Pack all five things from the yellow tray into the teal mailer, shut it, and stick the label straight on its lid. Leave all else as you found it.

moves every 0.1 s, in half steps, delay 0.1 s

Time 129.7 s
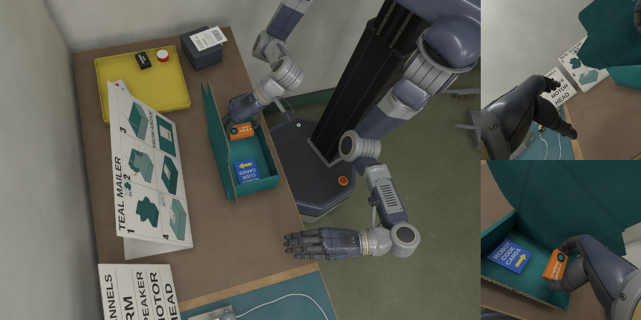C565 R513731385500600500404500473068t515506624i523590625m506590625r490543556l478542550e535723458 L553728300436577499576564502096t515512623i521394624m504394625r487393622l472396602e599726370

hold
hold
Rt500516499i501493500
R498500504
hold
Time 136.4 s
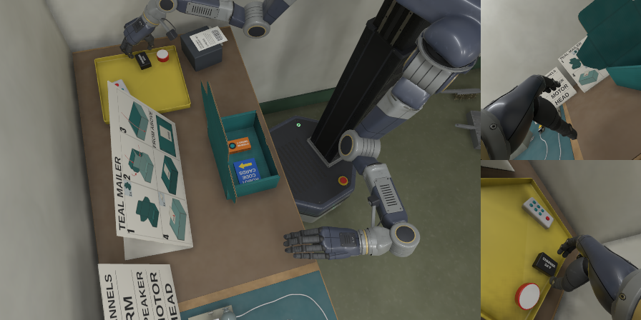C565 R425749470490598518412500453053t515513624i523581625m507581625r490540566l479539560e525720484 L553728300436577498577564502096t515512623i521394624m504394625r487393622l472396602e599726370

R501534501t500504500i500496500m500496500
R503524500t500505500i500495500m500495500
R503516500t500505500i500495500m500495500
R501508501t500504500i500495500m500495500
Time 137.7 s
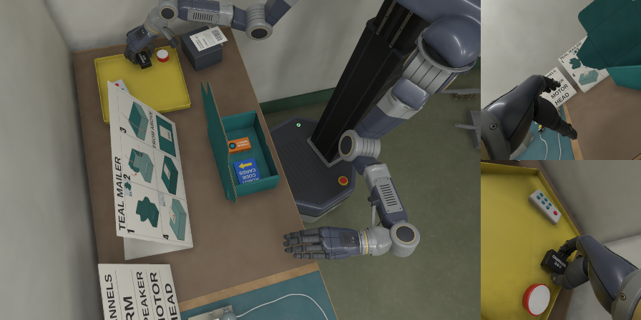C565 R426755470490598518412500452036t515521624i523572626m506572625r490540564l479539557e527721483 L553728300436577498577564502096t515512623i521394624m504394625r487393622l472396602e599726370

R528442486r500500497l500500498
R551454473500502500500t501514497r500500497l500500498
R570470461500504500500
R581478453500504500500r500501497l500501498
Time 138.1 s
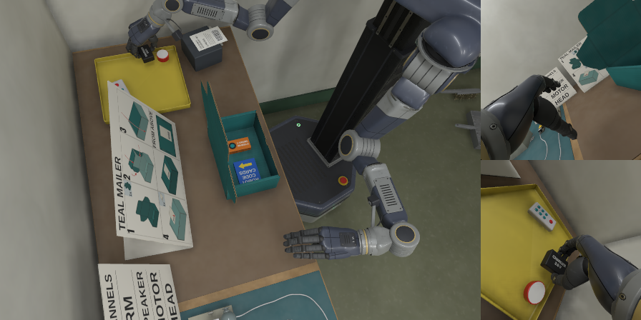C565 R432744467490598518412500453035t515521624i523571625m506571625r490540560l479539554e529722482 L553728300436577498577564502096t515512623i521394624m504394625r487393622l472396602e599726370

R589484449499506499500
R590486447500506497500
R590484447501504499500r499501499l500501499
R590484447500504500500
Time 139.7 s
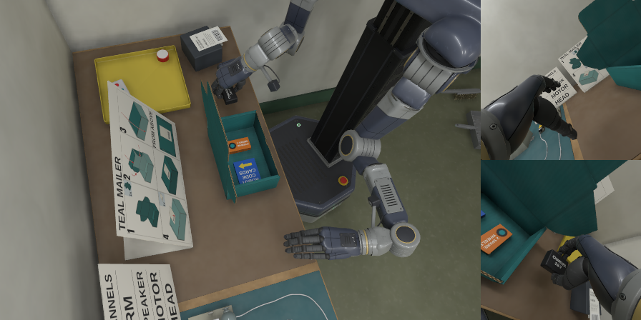C565 R503732416493598519406500467035t514521624i523571625m506571625r490542556l478542551e550729474 L553728300436577498576564502096t515512623i521394624m504394625r487393622l472396602e599726370

R531498404499504499500
R530496411499504499500
R525496426499504499500
R518498448e498484453
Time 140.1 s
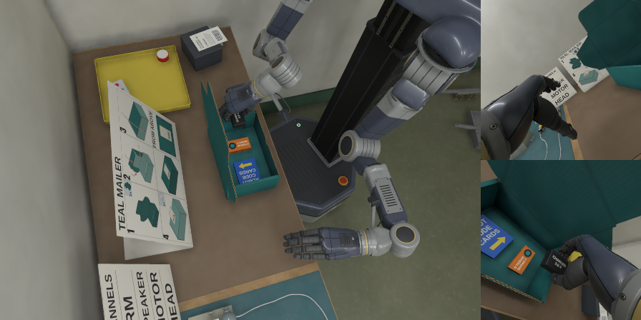C565 R510731395494598521404500471035t514521624i523571625m506571625r490542556l478542551e535723458 L553728300436577499577564502096t515512623i521394624m504394625r487393622l472396602e599726370

R510498472e508494473
R505498490
hold
hold
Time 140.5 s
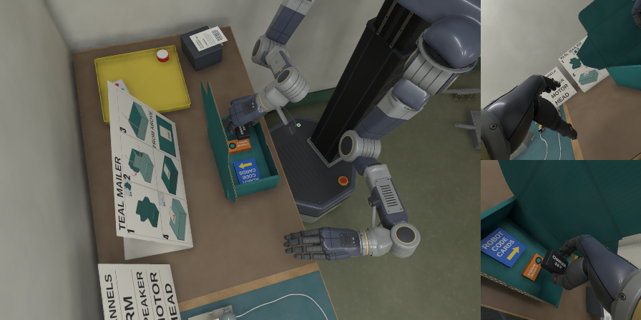C565 R513731387494598521404501472035t514521624i523571625m506571625r490542556l478542551e535721451 L553728300436577499576564502096t515512623i521394624m504394625r487393622l472396602e599726370

R500500503499500501500
hold
hold
hold
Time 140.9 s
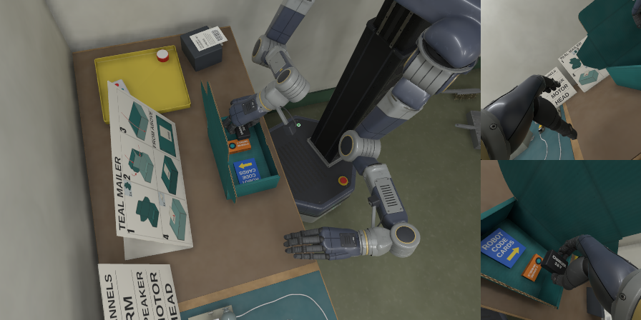C565 R512731387494598520404500472035t514521624i523571625m506571625r490542556l478542551e535721451 L553728300436577499576564502096t515512623i521394624m504394625r487393622l472396602e599726370

R501498504
R500498506t502514497r500501499
hold
R498500504
hold
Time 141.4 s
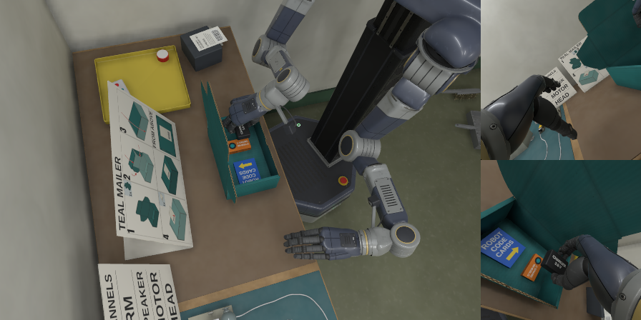C565 R512731387494598520404500472035t515521624i523571625m506571625r490543556l478542551e535721451 L553728300436577499576564502096t515512623i521394624m504394625r487393622l472396602e599726370

hold
R501516501
R501538501
R501558504
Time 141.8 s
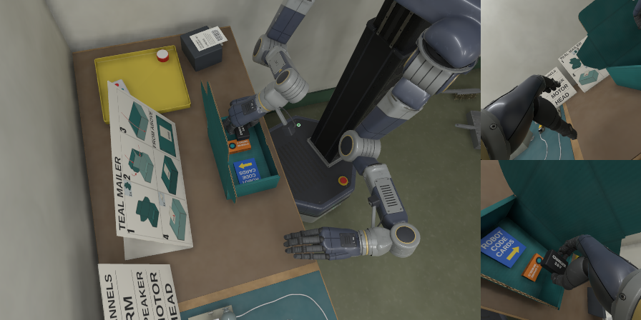C565 R512734387494598520404500472035t515521624i523571625m506571625r490543556l478542551e535722452 L553728300436577499576564502096t515512623i521394624m504394625r487393622l472396602e599726370

R501572504
R501568501
R501554501t501511498i500494499m500495499
R500534503t500504500i500498500m500498500
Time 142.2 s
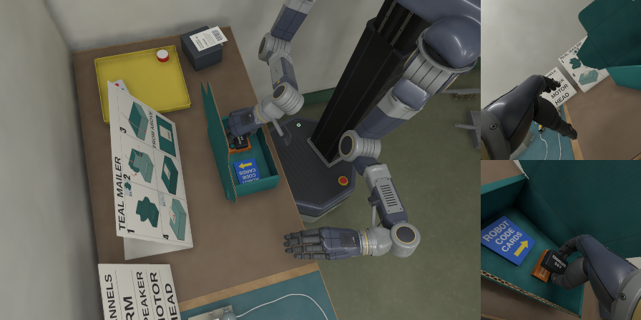C565 R512749387494598520404500472035t515521624i523571625m506571625r490543556l478542551e540725458 L553728300436577499576564502096t515512623i521394624m504394625r487393622l472396602e599726370

R500518503t500499500i500501500m500501500
Rt500498500i500502500m500502500
R501500501t500497500i500503500m500503500
Rt500496500i500504500m500504500
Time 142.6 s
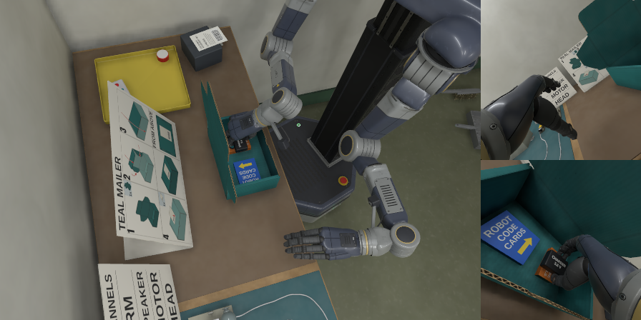C565 R512752387494598520404500472040t515518624i524573625m506573625r490543556l478542551e542726460 L553728300436577499576564502096t515512623i521394624m504394625r487393622l472396602e599726370

Rt500497500i500504500m500504500r500499504l501498502
Ri500503500m500503500r500499503l500499502
R500498503m500502500r500498506l500498506
R500486503i500501500r500499504l500499504
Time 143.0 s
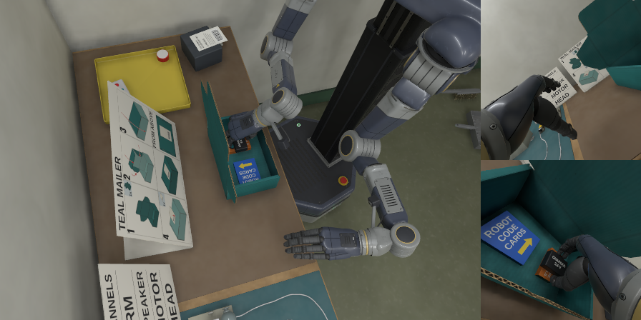C565 R512752387494598520404500472047t515515624i524577625m507578625r490542559l478541553e542726460 L553728300436577499576564502096t515512623i521394624m504394625r487393622l472396602e599726370

R503468503
R506444503r500500502l501500502
R504428507t500496500i500504500m500504500r500500502
R500430521t500494500i500506500m500506500r500500502
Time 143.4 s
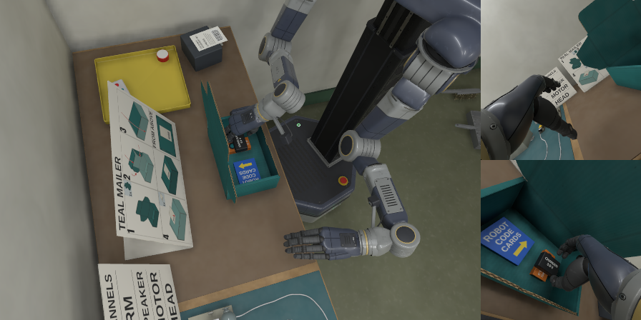C565 R513743388494598520404500472048t515515624i524578625m507578625r490541563l479539557e540725458 L553728300436577499576564502096t515512623i521394624m504394625r487393622l472396602e599726370

R498442540499498499500r500500502l500500502
R490464566499496499500i500503500r500500502
R486482589499494499500
R486492600496494498500
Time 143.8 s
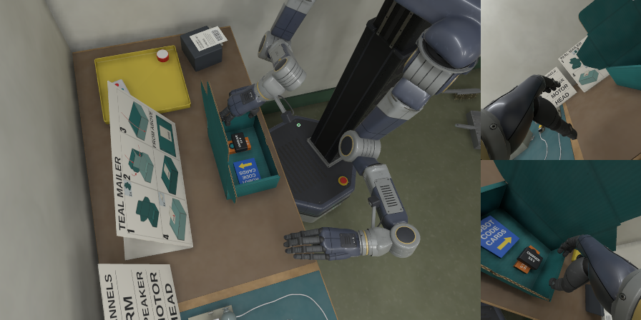C565 R511733398494598518405500470059t515510624i524584625m507584625r490541566l479539559e540725460 L553728300436577499576564502096t515512623i521394624m504394625r487393622l472396602e599726370

R484498604496494498500
R484500604497494497500
R481498601497494500500
R476498595497494500500
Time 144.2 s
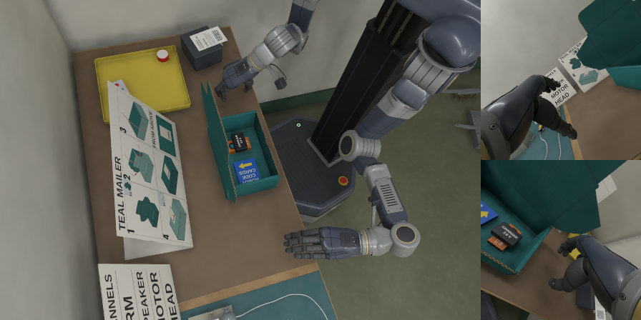C565 R507732421496599515406501465060t515510624i524584625m507584625r490541566l479539560e558730476 L553728300436576499576564502096t515512623i521394624m504394625r487393622l472396602e599726370

R468500583497494500500t500497500i500503500m500503500
R448504559497494500500
R426508532496494498500i500502500
R409510513496494498500
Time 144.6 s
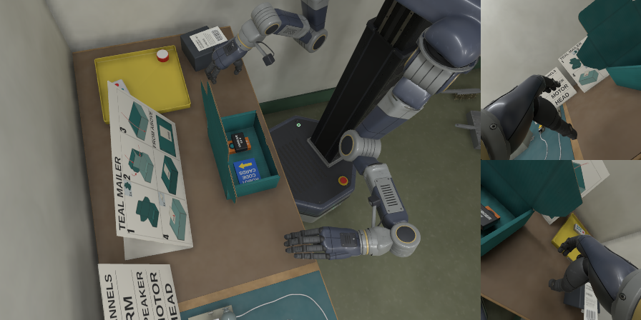C565 R498733436496599512408501460064t515507624i524587625m507587625r490541566l479539560e572729479 L553728300436576499576564502096t515512623i521394624m504394625r487393622l472396602e599726370

R401510504496492498500
R400508500497492500500
R401508498497494500500
R400510497496494498500e415488499
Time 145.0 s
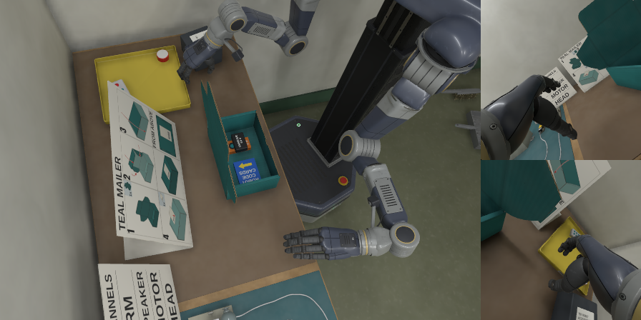C565 R475735436497600509411501455065t515507624i524587625m507587625r490541566l479539560e556730475 L553728300436577499577564502096t515512623i521394624m504394625r487393622l472396602e599726370

R400510497494494500500
R398510498494494500500
R400510497496494498500
R400510497497494500500
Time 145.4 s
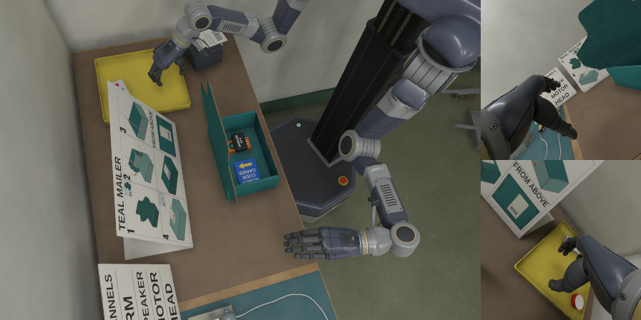C565 R453737435498600506413501451065t515507624i524587625m507587625r490541566l479539560e538726474 L553728300436577499577564502096t515512623i521394624m504394625r487393622l472396602e599726370

R400510497496494501500
R400510497494494500500
R401510496494494500500
R405510494497494500500
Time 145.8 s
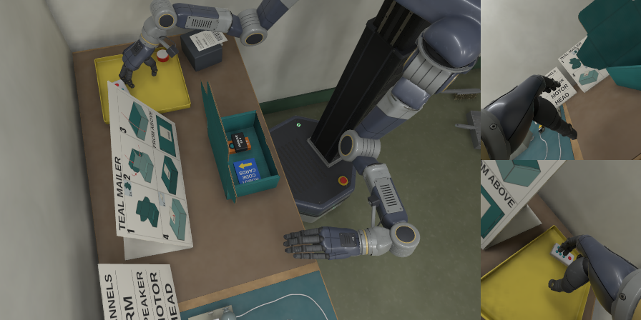C565 R430740434500600502415501447065t515507624i524587625m507587625r490541566l479539560e521718473 L553728300436577499577564502096t515512623i521394624m504394625r487393622l472396602e599726370

R412508496497494500500
R434506496
R459504497499498501500
R483502496
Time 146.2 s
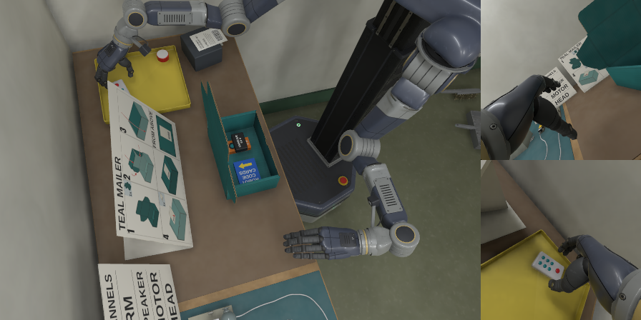C565 R412742434501600500417501444065t515507624i524587625m507587625r490541566l479539560e506706471 L552728300436577498577564502096t515512623i521394624m504394625r487393622l472396602e599726370

hold
R503498500
hold
hold
hold
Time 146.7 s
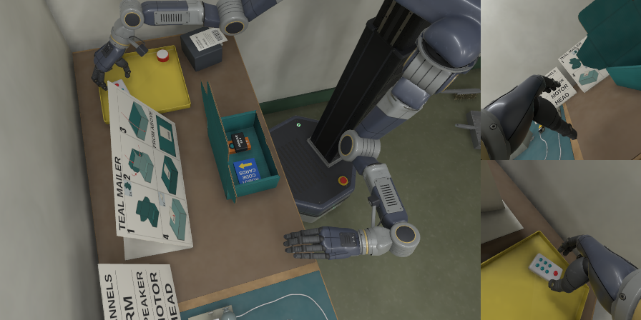C565 R411742433500600500418500443065t515507624i524587625m507587625r490541566l479539560e504704470 L553728300436577498577564502096t515512623i521394624m504394625r487393622l472396602e599726370

hold
R503498497
hold
hold
hold
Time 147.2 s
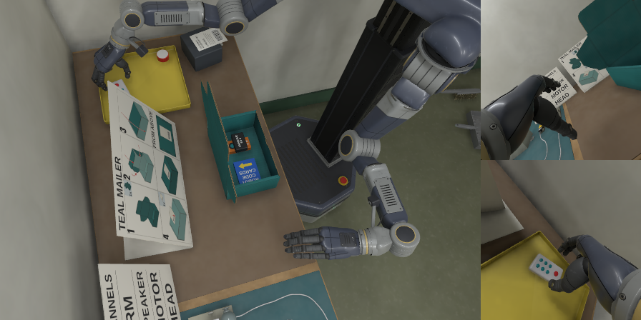C565 R411742433500600500418500443065t515507624i524587625m507587625r490541566l479539560e504704470 L553728300436577499577564502096t515512623i521394624m504394625r487393622l472396602e599726370

R501512501500502500500t500503500i500499500m500499500
R501528501500506500500t501508500i500496500m500496500r500500499l500500499
R503542500500510500500t500503500i500499500m500499500r500499500l500499500
R501550499499510501500t500507500i500496500m500496500r500500499l500500499
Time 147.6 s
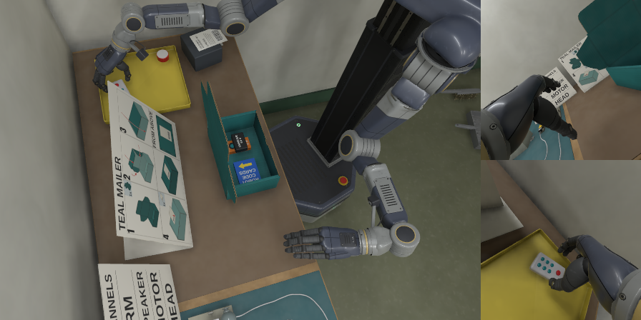C565 R411746433501600500416501446058t515511624i524585625m507585625r490541565l478539559e505704470 L553728300436577498577564502096t515512623i521394624m504394625r487393622l472396602e599726370

R500546500t500497500i500499500m499500500r500500501l501500500
R501534501501502501500t500503500i500496500m500496500
R501524501t500504500i500495500m500495500
R503518500t500504500i500495500
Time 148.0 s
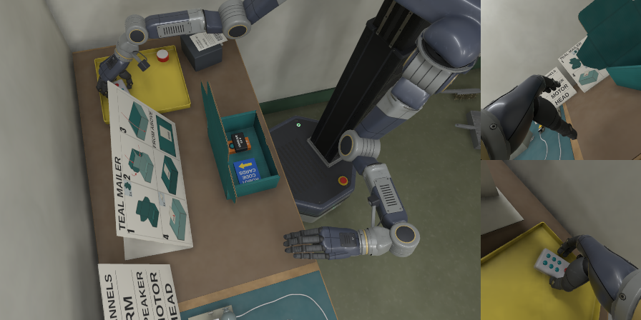C565 R411756433500600500414500449054t515513624i524582625m506582625r490540566l479539559e507706469 L553728300436577498577564502096t515512623i521394624m504394625r487393622l472396602e599726370

Rt500504500i500495500m500495500
Rt500503500i500499500m500499500
Rt500508499i500497500m500497499r500500498l500500499
Rt501514498i499495499m500495498r500500497l500500497
Rt501515498i499494499m500494498
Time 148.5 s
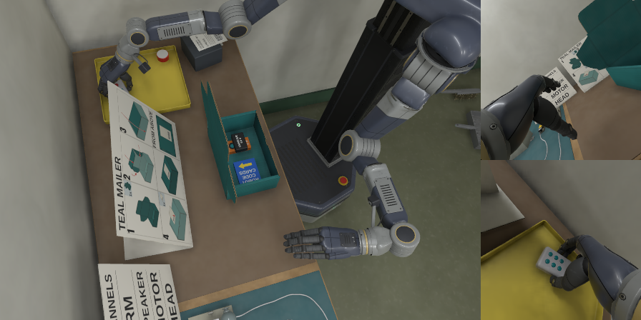C565 R411757433500600500414500449048t515515624i524579626m506579625r490540565l479539559e507706469 L553728300436577499577564502096t515512623i521394624m504394625r487393622l472396602e599726370

R501488501t501515498i499492499m500492499r500500497l501500497
R503472500r500500497
R511450501r500500497l500501498
R524440500500502500500r500500497l500500498
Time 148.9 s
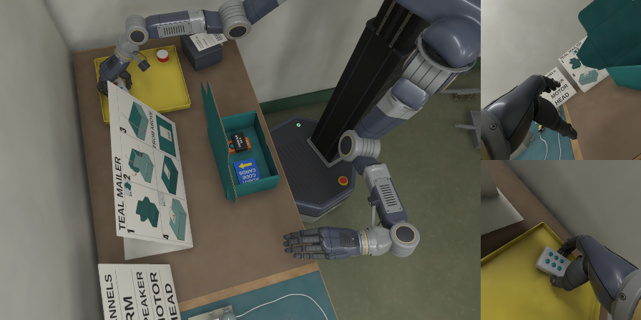C565 R411753433500600500414500449047t515516624i523578625m506578625r490540561l479539555e507706469 L552728300436577499577564502096t515512623i521394624m504394625r487393622l472396602e599726370

R550446498
R575460496499504499500r500501497l500501498
R594474496e560550515
R605480493500504500500
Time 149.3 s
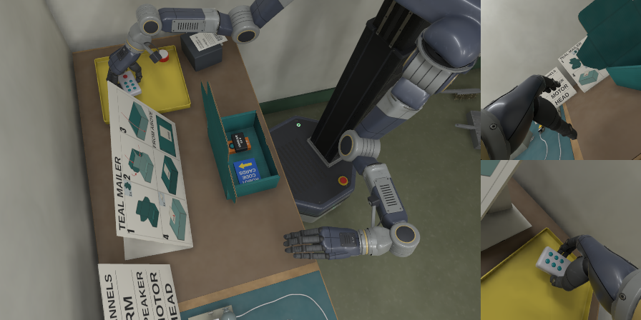C565 R424743432500600500413500452047t515516624i523578625m506578625r491541558l479540553e514713471 L553728300436577499577564502096t515512623i521394624m504394625r487393622l472396602e599726370

R608484494500504500500r499501499l500501499
R609484492500504497500
R609484492500504497500
R609484492501504499500r500501499
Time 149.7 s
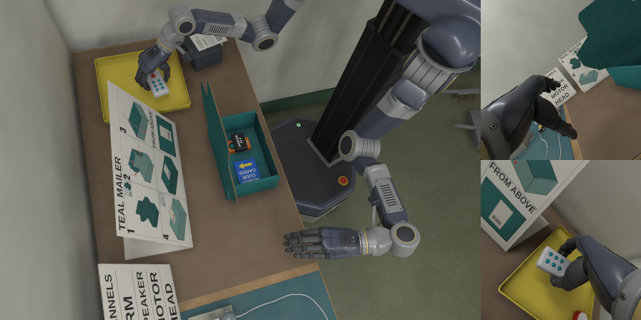C565 R447739431499600500411499454047t515516624i523578625m506578625r490542557l478542551e530723473 L553728300436577499577564502096t515512623i521394624m504394625r487393622l472396602e599726370

R608484494501504499500
R608484494500504497500
R609484492500506497500
R609484492
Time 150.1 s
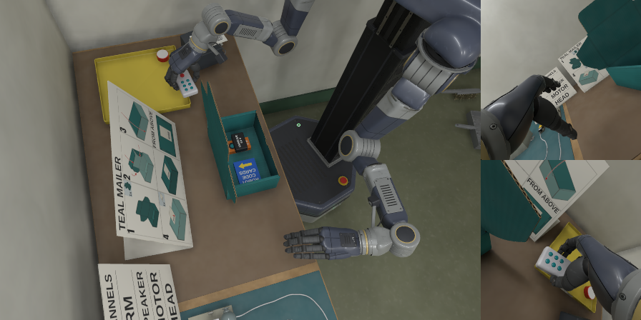C565 R471736430500600500409500458047t515516624i523578625m506578625r490542556l478542551e547729474 L553728300436577499577564502096t515512623i521394624m504394625r487393622l472396602e599726370

R607484492500504500500
R602486488500504500500
R591488469501504499500
R575492448500504497500
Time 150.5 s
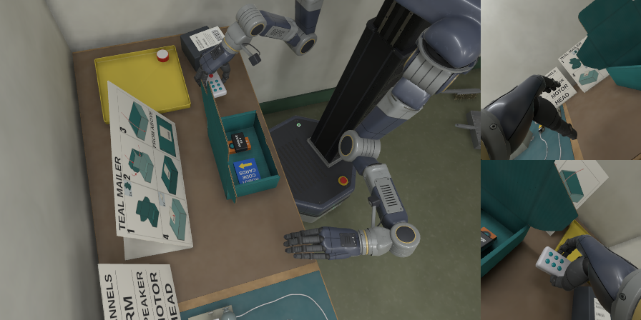C565 R494733427499600500408499461047t515516624i523578625m506578625r490542556l478542551e563730477 L553728300436577499576564502096t515512623i521394624m504394625r487393622l472396602e599726370

R553496425500504497500
R538498405501504499500
R533498400500504500500
R533498400500504500500
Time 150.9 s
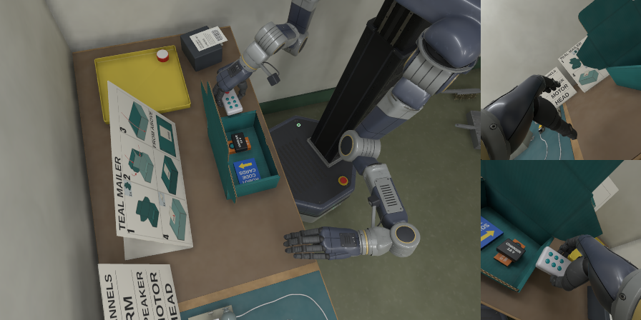C565 R505732409500600500407500464047t515516624i523578625m506578625r490542556l478542551e557730475 L553728300436577499577564502096t515512623i521394624m504394625r487393622l472396602e599726370

R534498398499506499500
R533498397e430472429
R532498398499504499500
R530498399499506501500
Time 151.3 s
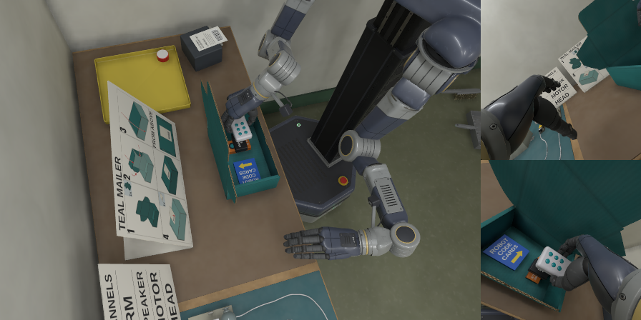C565 R512732386500600501405500468047t515516624i523578625m506578625r490542556l478542551e540726461 L553728300436577498577564502096t515512623i521394624m504394625r487393622l472396602e599726370

R531498404499504501500
R529498414499502499500
R521498434499502499500
R513498458497502500500
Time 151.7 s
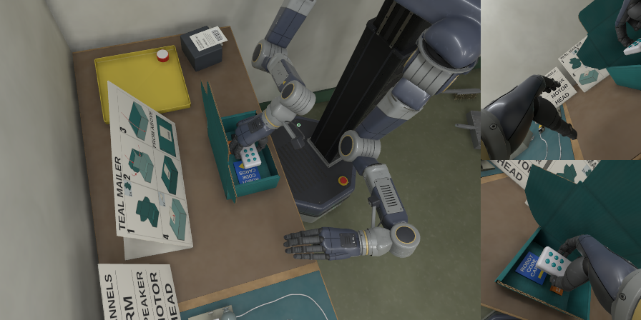C565 R519732365500600501404500471047t515516624i523578625m506578625r490542556l478542551e534718443 L553728300436577499577564502096t515512623i521394624m504394625r487393622l472396602e599726370

R506498483
hold
R500498503
hold
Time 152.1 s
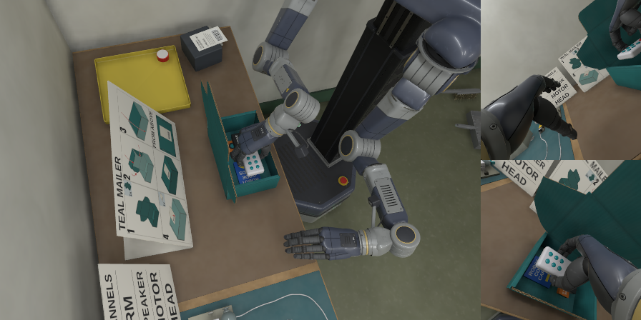C565 R520732361500600500404500472047t515516624i523578625m506578625r490542556l478542551e535715438 L553728300436577499576564502096t515512623i521394624m504394625r487393622l472396602e599726370

hold
hold
R498498504
hold
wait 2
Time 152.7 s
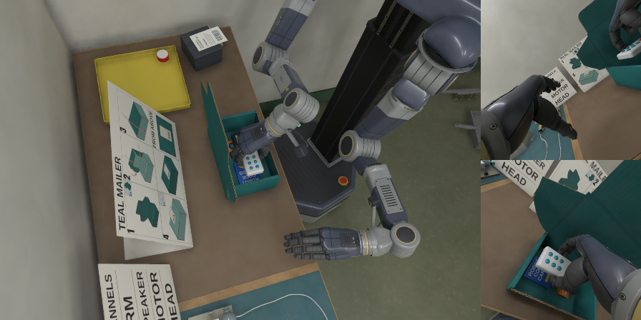C565 R520732361500600500404500472047t515516624i523578625m506578625r490542556l478542551e534715439 L553728300436577499576564502096t515512623i521394624m504394625r487393622l472396602e599726370

R501518504
R501540504
R500560503
R500574503
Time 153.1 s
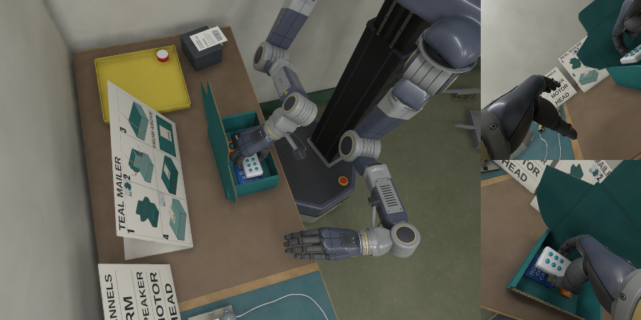C565 R520738361500600500404500472047t515516624i523578625m506578625r490542556l478542551e535717440 L553728300436577499576564502096t515512623i521394624m504394625r487393622l472396602e599726370

R500570503
R501556501t501512499i500495500m499495499
R501536501t500504500i500498500m500498500
R503520503t500499500i500501500m500501500
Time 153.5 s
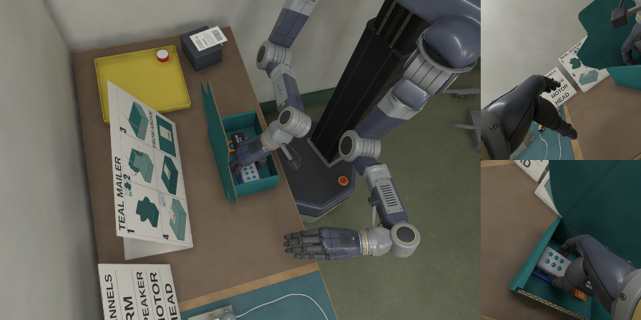C565 R520752361500600500404500472048t515516625i524578626m506578626r490542556l478542551e538720445 L553728300436577499577564502096t515512623i521394624m504394625r487393622l472396602e599726370

R501508504500500500500t500498500i500502500m500502500
R500500503t500497500i500503500m500503500
Rt500496500i500504500m500504500
Rt500496500r500499502l500499501
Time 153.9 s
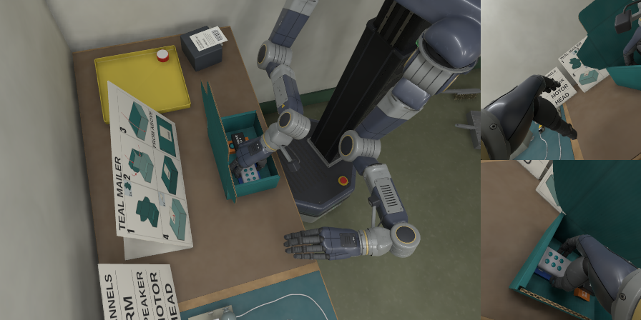C565 R520754361500600500404500472053t515513625i524581626m506581626r490542556l478542551e539721446 L553728300436577499576564502096t515512623i521394624m504394625r487393622l472396602e599726370

R500496503r500498506l500498505
R501484501t500499500r500500505l500499504
R503466503r500499503l500499502
R503442503r500500502l500500502e485488484
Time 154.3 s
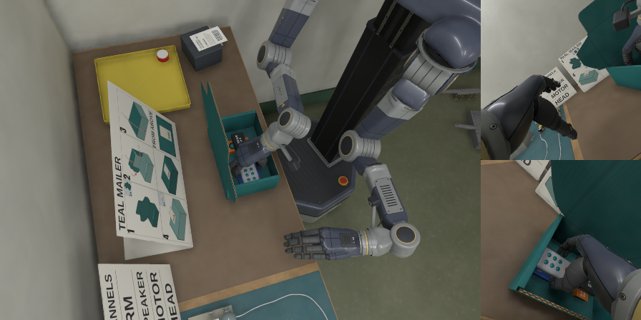C565 R520751361500600500404500472059t515510625i524583626m506584626r490541561l478540555e539720445 L553728300436577499576564502096t515512623i521394624m504394625r487393622l472396602e599726370

R503426506t500503500i500497500m500497500r500499505l501499504e481482479
R499424520i500498500r500500504
R497436538i500498500
R489460565t500504500i500498500m500498500
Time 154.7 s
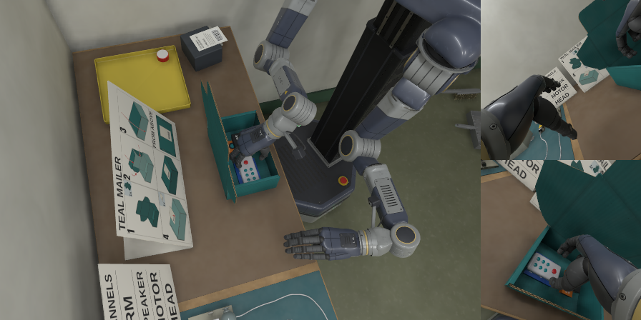C565 R520736364500600500404500472054t515512625i524581626m506581626r490540566l479539559e536718443 L553728300436577499576564502096t515512623i521394624m504394625r487393622l472396602e599725370

R480480588t500508499i500496500m500496499r500500498l500501498
R477492602t500500499i500500499m500500499r500499500l500500501
R477498605t500497500i500501500m500502500r500500501l500500501
R477500605r500500501
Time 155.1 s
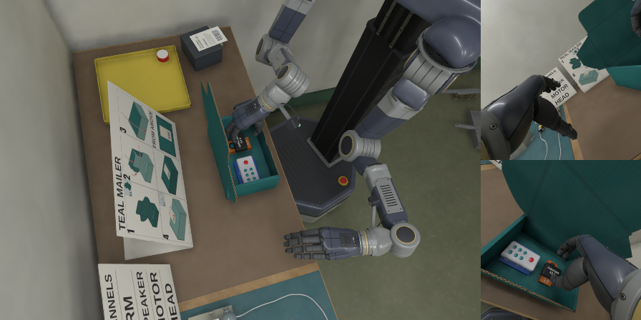C565 R515732383500600499404500472048t515516624i524579625m506579625r490540565l479539559e538723454 L553728300436577499576564502096t515512623i521394624m504394625r487393622l472396602e599726370

R477500605
R475498606
R475498606
R473500604
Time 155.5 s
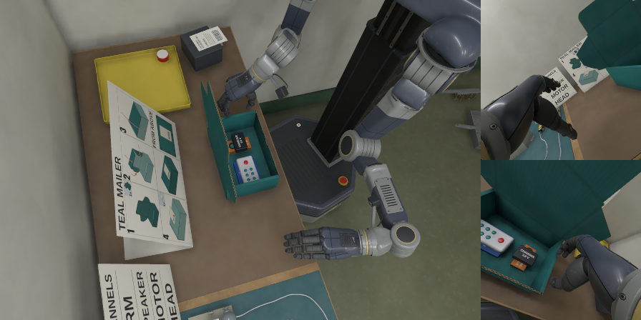C565 R510732406500600499404500472053t515513624i524581626m506581625r490540566l479539560e551729471 L553728300436576499576564502096t515512623i521394624m504394625r487393622l472396602e599725370

R469500599
R455500590
R438500578
R422500566
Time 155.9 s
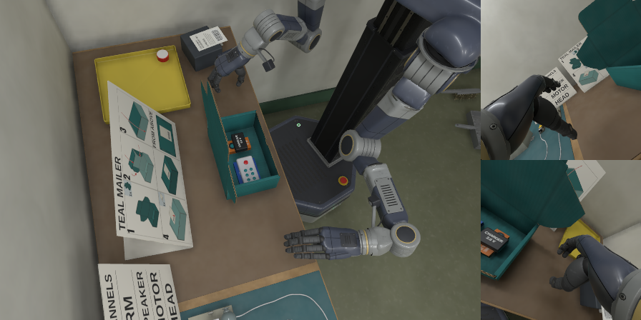C565 R501732427500600500404500472053t515513624i524581626m506581625r490540566l479539560e567729479 L553728300436576499576564502096t515512623i521394624m504394625r487393622l472396602e599725370

R412500558
R410500555
R408502557
R408500557
